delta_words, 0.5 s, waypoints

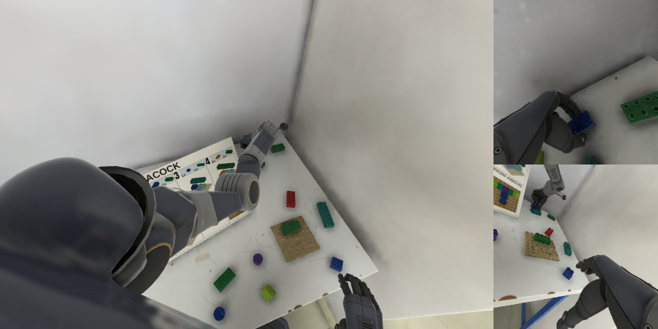R 244 633 62, 10 94 33, 26 -34 90, 96, tips 15 -12 123, 21 106 124, 4 106 125, -13 107 122, -28 104 102. L 28 687 653, 0 100 0, 54 0 -84, 35, tips 15 -22 125, 24 -72 125, 6 -72 125, -10 -40 66, -21 -39 60. Base. Head 33 50. Camera 710, 0 77 64, 100 0 0

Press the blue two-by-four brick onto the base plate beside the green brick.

R right 0 tipaway 0t500500500 L down 3 close 22t501485497i500508499m500509498r500500499l500500499 B500500500
